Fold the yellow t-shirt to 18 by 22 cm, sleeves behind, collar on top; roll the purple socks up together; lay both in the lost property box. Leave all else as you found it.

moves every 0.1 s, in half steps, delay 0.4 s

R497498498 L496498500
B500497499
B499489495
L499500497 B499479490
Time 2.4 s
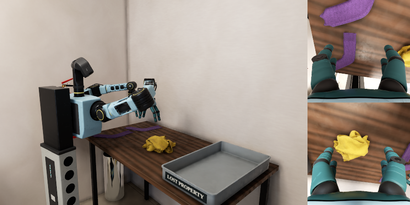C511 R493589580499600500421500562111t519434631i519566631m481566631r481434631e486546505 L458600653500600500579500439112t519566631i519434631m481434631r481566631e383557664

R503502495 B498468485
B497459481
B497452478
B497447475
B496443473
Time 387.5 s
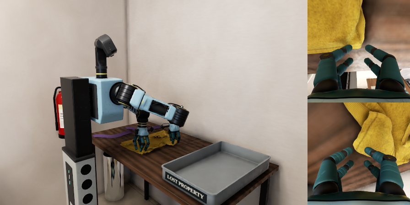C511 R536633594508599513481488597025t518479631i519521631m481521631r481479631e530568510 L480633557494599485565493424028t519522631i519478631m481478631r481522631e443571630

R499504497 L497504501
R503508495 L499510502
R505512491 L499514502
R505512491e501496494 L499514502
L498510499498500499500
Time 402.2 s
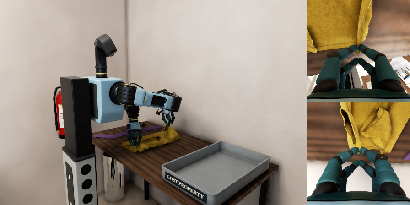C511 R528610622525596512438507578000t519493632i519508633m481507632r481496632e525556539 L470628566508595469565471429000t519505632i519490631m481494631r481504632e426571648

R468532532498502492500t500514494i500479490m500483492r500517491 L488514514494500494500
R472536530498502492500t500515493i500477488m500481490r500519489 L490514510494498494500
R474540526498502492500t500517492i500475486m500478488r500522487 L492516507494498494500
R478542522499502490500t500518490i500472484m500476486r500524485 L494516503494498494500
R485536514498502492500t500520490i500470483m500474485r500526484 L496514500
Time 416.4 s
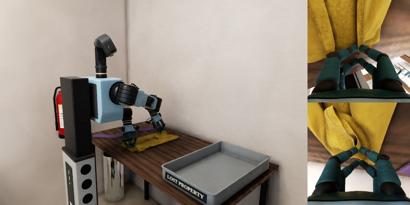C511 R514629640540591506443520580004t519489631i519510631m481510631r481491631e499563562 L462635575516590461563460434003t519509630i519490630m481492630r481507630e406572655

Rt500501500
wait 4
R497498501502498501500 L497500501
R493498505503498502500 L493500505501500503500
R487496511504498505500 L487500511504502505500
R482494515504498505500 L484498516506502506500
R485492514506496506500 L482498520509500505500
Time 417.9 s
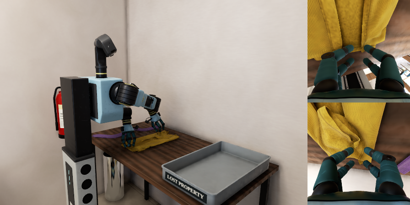C511 R511629643538592509441516579022t519481631i519520631m481519631r481481631e498562563 L459635578514592463564463432022t519519631i519481631m481481631r481519631e405570656

R498472496503492506500 L491474511509496505500
R498472496503494506500 L494472510507496504500
R498476496504496505500 L496476507506496506500
R499482497 L498484503
R500490496502498501500 L500490500
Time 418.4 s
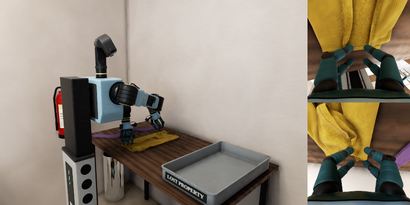C511 R510625644533593515436510576022t519481631i519520631m481519631r481481631e503561560 L456632583511595470568471433022t519519631i519481631m481481631r481519631e403568658

L500496500502500501500
hold
L499500497
hold
R500498496t500497500i500502499m500503500r500497500 L501498498500498500500t500503500i500497500m500497500r500503500
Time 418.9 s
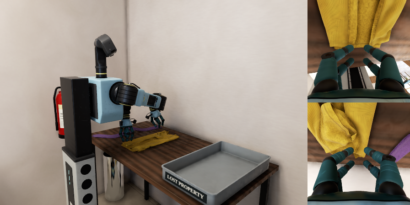C511 R510621644529594518433506574022t519481631i519520631m481519631r481481631e506559559 L455627585509596473570475434022t519519631i519481631m481481631r481519631e404565659

R509496492499494502500 L503494511500492500500
R521494484501486503500i500502500m500503500 L508488527500484500500
R535490471501476503500 L513482551499474502500
R547490462502468504500 L519476568501466503500
R554488457502464505500 L523472577501460503500
R554490457502462505500 L526472579501458503500
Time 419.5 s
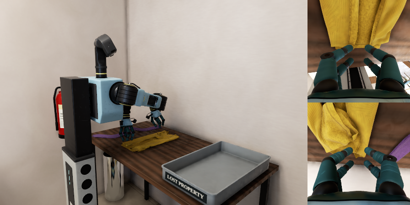C511 R511620643528594519432506573025t519479631i519521631m481521631r481479631e507559558 L456627586509596474572475435026t519521631i519479631m481479631r481521631e404565659

R550490460502462505500 L528474576501458503500
R546492464501462507500 L530478572500458504500e479472509
R543492469501464507500 L535482568500458504500
R538494473502464505500 L541484565501458503500
R532496477502464505500 L547488559499458502500
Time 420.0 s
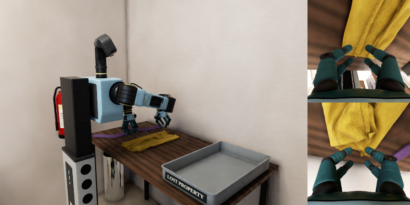C511 R521618636520595526416503554027t519478631i519522631m481522631r481478631e518560547 L460621602514596476587477457028t519522631i519478631m481478631r481522631e394560662

R527498481502466504500 L550492554497458501500
R522498485503470502500 L553496548495458502500
R520498486504474498500 L555498545492458502500
R517500487504478498500 L557500546490460501500
R516502488504478498500 L557500546488460500500
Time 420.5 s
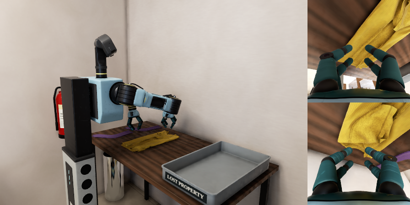C511 R529617631507595531404498528027t519478631i519522631m481522631r481478631e525560537 L469618617519596481597479487028t519522631i519478631m481478631r481522631e391556663

R515502490505480498500e507496492 L558500544489460499500
R514502492506478497500 L558500544489458499500
R512504491505478496500 L558500544489458499500
R513506489505478496500 L558502544489460499500
R512506491504478498500 L560504543489460499500
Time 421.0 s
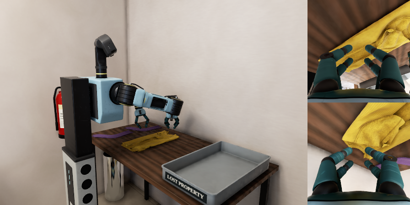C511 R534617628501594534400498509027t519478631i519522631m481522631r481478631e527560533 L481618628523595480596481519028t519522631i519478631m481478631r481522631e396557663

R511506493505478498500 L561504542488460500500
R510506494504478498500 L563506543488458500500
R508508493504480498500 L563506543489458499500
R507508495505480496500 L564508541489458499500
R506510494506478497500 L563510538489460499500
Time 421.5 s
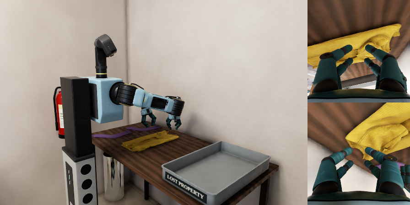C511 R537619627498593538400501492027t519478631i519522631m481522631r481478631e528560530 L495619638529593479586484549028t519522631i519478631m481478631r481522631e402558661

R503512495506478497500 L566512537489460499500
R503514495504480498500 L564512536489460499500
R502510497504484498500 L553512528493466501500
R499506497503488499500 L538508519496476500500
R498502499503492499500 L520504509498486499500
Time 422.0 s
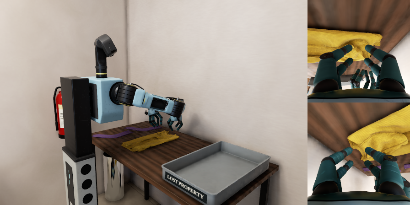C511 R539621626493591540403503476027t519478631i519522631m481522631r481478631e528562529 L509621648535592480566491574028t519522631i519478631m481478631r481522631e412561658

hold
hold
hold
hold
R500504500499500502500 L503504499500500500500
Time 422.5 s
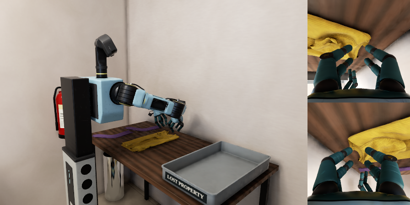C511 R539623626490590541406505466027t519478631i519522631m481522631r481478631e528563529 L519623653539591482550495586028t519522631i519478631m481478631r481522631e421562654

R504508505 L508508502499500502500
R507514511497500505500 L516514504495500504500
R512518516495502504500 L519518506495500504500
R512522519494502506500 L521520507495500504500
R512522519496500507500 L521520507495500504500
R512522519496500507500 L521520507494500506500
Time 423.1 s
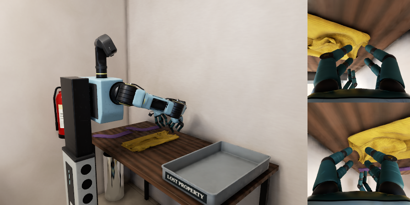C511 R539624627489590541406504466027t519478631i519522631m481522631r481478631e527563530 L519624653539591483550495587028t519522631i519478631m481478631r481522631e422562653

R511520518497500505500 L519520506494500506500
R508516514498502503500 L514518503495500504500
R502512508497502501500 L509512500
hold
R498500499500500500500
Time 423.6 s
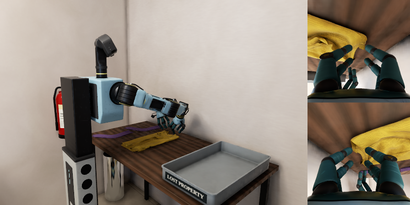C511 R542628631484591538406498466027t519478631i519522631m481522631r481478631e522564540 L524628655535591478550502586028t519522631i519478631m481478631r481522631e432563647

R498498496500500500500
R498498496
L497498498
hold
hold
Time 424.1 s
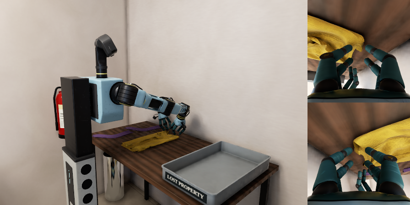C511 R544631633482591536406495466027t519478631i519522631m481522631r481478631e516563548 L527631656533591476550505586028t519522631i519478631m481478631r481522631e440563640

hold
hold
R496496495 L493496496
R494496494
L493496496
hold
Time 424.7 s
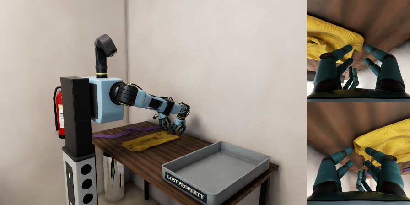C511 R544631634482591536406495466027t519478631i519522631m481522631r481478631e516563548 L527631656533591476550505586028t519522631i519478631m481478631r481522631e440563640

hold
hold
R496504495 L494504494
R496510495 L494512494
R496516495 L492516493
R496516495 L494516494
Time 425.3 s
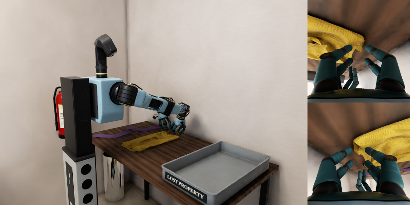C511 R543631633482591536406495466027t519478631i519522631m481522631r481478631e517563547 L527631656533591476550505586028t519522631i519478631m481478631r481522631e439563641

L494512494499500502500
hold
L496500495500500500500
hold
hold
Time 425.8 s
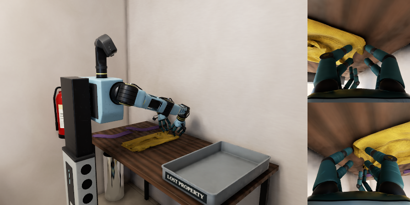C511 R543634633482591536406495466027t519478631i519522631m481522631r481478631e515564549 L526634656533591476550505586028t519522631i519478631m481478631r481522631e439564640

hold
hold
R498502496 L497500498
R498506496502498501500 L497504498
R496508495 L495506497
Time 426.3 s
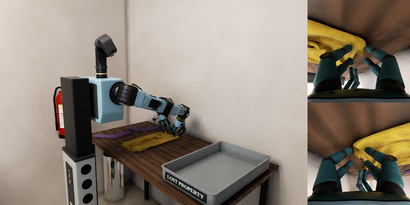C511 R543634633482591536406495466027t519478631i519522631m481522631r481478631e515564549 L526635656533591476550505586028t519522631i519478631m481478631r481522631e440564639

R496508495 L495508497
R497508494501500498500 L495508497
R496508495 L495508497
hold
R496496495 L496496495i500500501
hold
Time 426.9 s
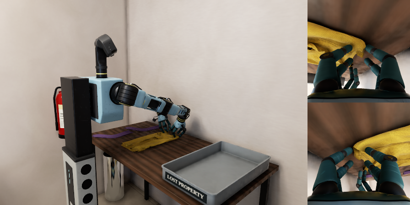C511 R543636633481591537406495465027t519478631i519522631m481522631r481478631e513564551 L526636656533591475550505586028t519522631i519478631m481478631r481522631e441564638

Ri500501500
hold
hold
hold
Rt500504500i500495500m500495500r500505500 Lt500495500i500506500m500505500r500495500
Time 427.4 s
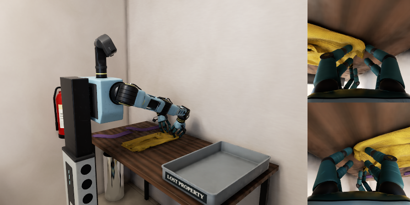C511 R543637633482591537406495466027t519478631i519522631m481522631r481478631e512564552 L526637656533591476550505586028t519522631i519478631m481478631r481522631e441564637

hold
Rt500504500i500495500m500495500 Lt500495500i500506500m500505500r500495500
Rt500504500i500495500m500495500r500505500 Lt500495500i500506500m500505500r500495500
R496500495t500504500i500495500m500495500r500505500 L496500495t500495500i500506499m500505500r500495500
R495502497t500504500i500495500m500495500r500505500 L498502496t500495500i500506499m500505500r500495500
Rt500504500i500495500m500495500r500505500 L498504496t500495500i500506499m500505500r500495500
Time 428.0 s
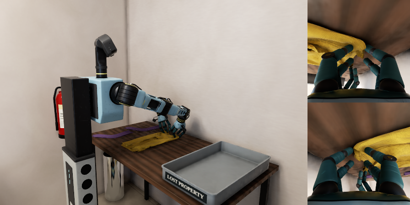C511 R543637633482591537406495466022t519481631i519520631m481519631r481481631e512564551 L526636656533591475550505586022t519519631i519481632m481481631r481519631e441564637

R495502497t500504500i500495500m500495500r500505500 L498504496t500495500i500506500m500505500r500495500
R497504498t500504500i500495500m500495500r500505500 Lt500495500m500505500r500495500
Rt500504500i500494500m500495500r500505500 L497502498t500495500i500503500m500505500r500495500
Rt500505500m500495500r500505500 Lt500494500i500500499m500505500r500495500
Rt500505500i500499500m500495500r500505500 Lt500494499m500505500r500495500
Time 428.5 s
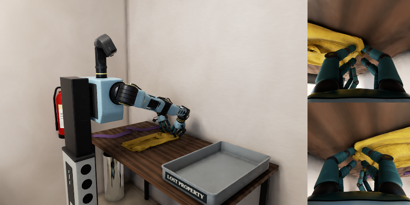C511 R543637633482591537406495466012t519486631i519514631m481513631r481487631e512564552 L526637655533591475550505586009t519512631i519487631m481487631r481513631e442564636

Rt500505500m500495500r500505500 L498504499t500493499m500505500r500495500
Rt500505500m500494500r500506500 Lt500494499m500506500r500494500
Rt500506500m500493499r500507499 L497504498t500497499i500503499m500505498r500495498
Rt500506500 Lt500491495i500514495m500515492r500485492
Rt500507497i500489496m500487494r500512494 Lt500485492i500524490m500524486r500477486
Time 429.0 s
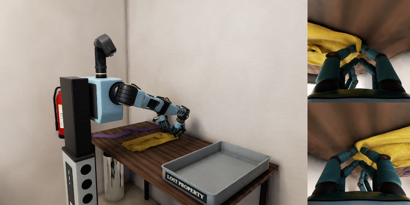C511 R543637633482591537406495466002t519492631i519511632m481507632r481493632e510563554 L526636655533591475550505586003t519506632i519487631m481493632r481507632e442564636

R496504495t500513493i500479491m500478488r500522488 Lt500483490i500527487m500527483r500473483
Rt500518489i500471485m500470482r500530482 Lm500526484r500474484
Rm500471482r500529482
hold
L498504496
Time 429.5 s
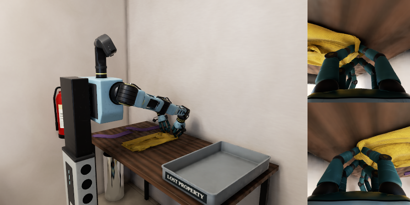C511 R543637634482591537406495466000t518496632i519512632m481506633r481494633e510563554 L526637655533591476550505586001t518504631i519487631m481495632r481505632e443564635

hold
R496504495 L496504495
hold
hold
R496504495
hold
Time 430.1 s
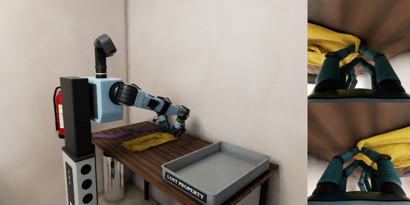C511 R543637634482591537406495466000t518496632i519512631m481505633r481495633e511564553 L526637655533591475550505586000t519504631i519487631m481495632r481505632e443564635

R494504494 L496504495
hold
hold
hold
hold
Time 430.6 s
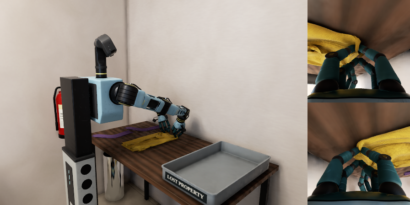C511 R543637633482591537406495466000t518496632i519511631m481505633r481495633e511564552 L526637655533591476550505586000t519504631i519488631m481495632r481505632e442564636

L495504497
hold
hold
hold
hold
R495498497 L496498495501500498500
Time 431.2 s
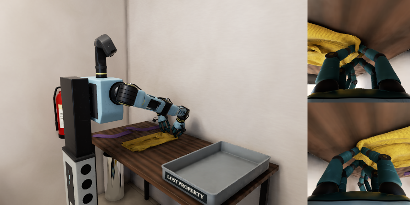C511 R543637633482591537406495466000t518496632i519511631m481505633r481495633e512564551 L526637655533591476550505586000t519504631i519488631m481495632r481505632e442564636

R494490494501500498500 L494490494
R492480493502498497500 L492478493504502498500
R492468491503498495500 L490468494505502496500
R490462490503498495500 L489462491506502494500
R488460489503498495500t500517491i500475487m500473484r500526484 L487460490506502494500t500484491i500523489m500524486r500477486
R489460491503496495500t500518490i500473486m500471483r500528483 L489462491505504496500t500482490i500525487m500526484r500475484
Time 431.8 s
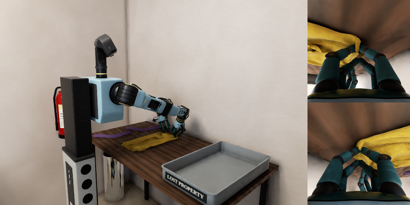C511 R543636633482591537406496466000t518496632i519511631m481505633r481495633e514565550 L526636655533591476550504586000t519504631i519488631m481495632r481505632e440565638

R491462492503496495500t500516491i500476488m500475485r500525485 L490464494505504496500
R494470494503498495500t500514492i500478490m500477487r500523487 L494470494t500485492i500522490m500523487r500478487
R494478494t500510495i500485494m500484492r500516492 L494476494502502497500t500489495i500515494m500516492r500485492
R496488495 Lt500491496i500513496m500514494r500487494
R498494496
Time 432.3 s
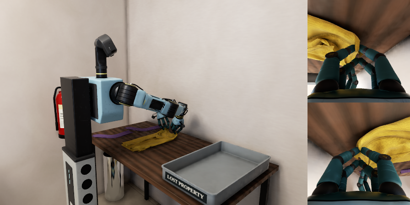C511 R541628632486591539407501464000t518496632i519511631m481505633r481495633e521565540 L524628654536591480552499585000t519504631i519488631m481495632r481505632e431564647

Li500513495m500514493
hold
hold
hold
hold
R498500499 L500498500
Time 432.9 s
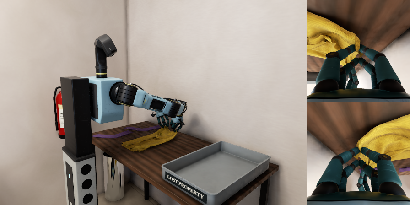C511 R540625632487591539407503463000t518495632i519511632m481505633r481495633e524564537 L524625653537591481553497585001t519505632i519488631m481495632r481506632e428562650

R500500500
hold
hold
hold
R494486494501496498500 L494488494502502501500
R490474490500494496500 L492476491503504499500
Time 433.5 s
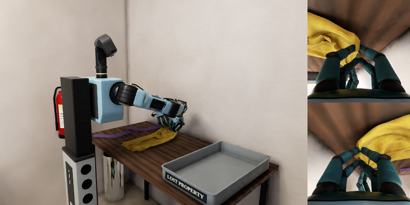C511 R541625632487591539407503463000t518495632i519511632m481505633r481495633e523564537 L524625653537591480553497585001t519505632i519488631m481495632r481506632e429562649

R483458486501492494500 L484460484505506498500
R475446479499492493500 L477448480507508499500
R470440476499490493500i500484494m500482491r500518491 L470442476509510500500
R467440472499488493500t500512494i500481492m500480489r500520489e522474469 L467442472509512500500t500489495i500515494m500516492r500484492
R464444470498486492500t500514493i500479491m500477488r500522488 L463446468506512501500t500487493i500517492m500518490r500481490
R460446468497486494500t500515492i500477489m500475486r500525486 L462448465506512501500t500486492i500520490m500521488r500479488
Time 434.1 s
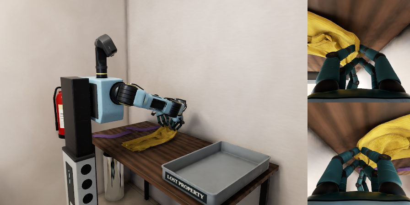C511 R540621631488591539408505461000t518495632i519511632m481505633r481495633e525563535 L523621652537591481554495584001t519505632i519488631m481495632r481506632e427561651

R457450466496486495500t500517491i500475487m500473484r500527484 L460450466505514503500t500484491i500522489m500523486r500477486
R455454465497488498500t500519490i500473485m500471482r500529482 L456454464504514505500t500483491i500524488m500525485r500475485
R454460463496488500500 L455458461502514505500t500482490i500525487m500526484r500474484
R453464462493488501500 L452464459501514507500
R448468461493486501500 L451470456501512507500
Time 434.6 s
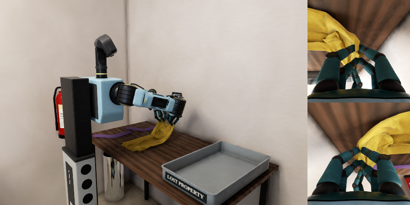C511 R533609625491592538412510453000t519495632i519511632m481505633r481495633e530558527 L517609646536592484561490579000t519504632i519488631m481495632r481506632e420556657

R448472459493486501500 L449474457501512507500
R446478458494488503500 L448478454499512506500
R448480459494490503500 L445480455499510506500
R446484458494490503500 L444484452498510508500
R447486456494490503500e504490484 L446486453498510508500
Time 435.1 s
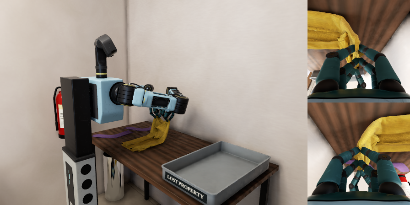C511 R523600617489593534417510445000t519495632i519511632m481505633r481495633e533555522 L507601638531594483568490572000t519504632i519488631m481495632r481505632e414553660

R445492455493490505500 L446490453496510507500
R447496456493492505500 L445494455496510507500
R446500458495492504500 L443500454496508507500
R446504458495492504500 L443504454497508505500
R445508455495492504500 L444508452497508505500
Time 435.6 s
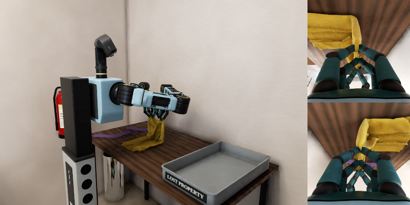C511 R512596608486595529422507438000t519495632i519511632m481505633r481495633e534554517 L495597628526595481574493567000t519504632i519488631m481495632r481505632e408551662

R445512455494492506500 L446512453497508505500
R447514456496492507500 L445516455496508507500
R449518457497492505500 L445518455495508504500
R449522457500492500500t500517491i500475487m500473484r500526484 L447522456499508502500t499484492i500522490m500522487r500477487
R449524457503494495500t500512494i500482492m500480490r500520490 L449524457502506497500t499486493i500519491m500520489r500480489e476502502
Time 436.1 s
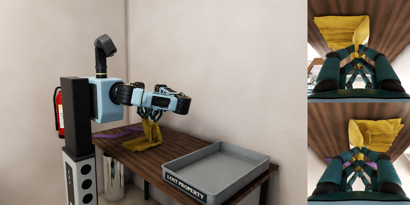C511 R500597598481595525425503434000t519495632i519511632m481505633r481495633e534554512 L484597618521595477578497562000t519504632i519488631m481495632r481505632e403551663

R449530460504494493500t500510495i500485494m500484492r500516492 L449530457506506494500t499490495i500512495m500513493r500487493
R453534462505494491500 L449534460507506492500
R454538463507494492500 L451538461507506492500
R456542464507494492500 L454542463507506492500t500490496
R458546465506494494500 L458544465506506494500
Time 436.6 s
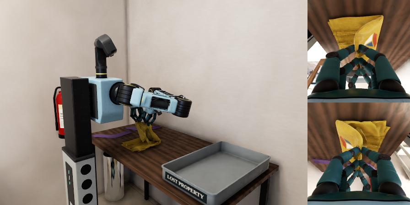C511 R489601589479595523429501430000t519495632i519511632m481505633r481495633e534556508 L472601609518595475581499558000t519504632i519488631m481495632r481505632e398553663

R460548466503494495500e493518492 L461548467505506496500
R464552470503494495500 L464552470504506498500
R466552474 L469556473504504498500
R473546478502496497500t500512494i500483492m500481490r500519490 L477548480504504498500t500489494i500516493m500516492r500484492
R481534485t500510495i500485494m500483492r500517492 L483534486t500488493i500518492m500518490r500481490
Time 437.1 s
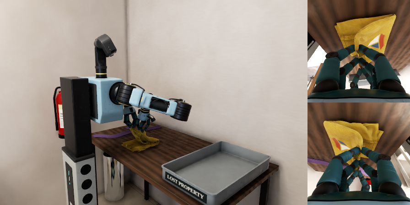C511 R480610581484595527432509427000t519495632i519511632m481505633r481495633e533561504 L462610600523595479584491554000t519504632i519488631m481495632r481506632e393556663

R489518491 L492518491t500486493i500520491m500521489r500479489
L494508494t500491496i500513495m500514494r500486494
hold
hold
Lm500514493
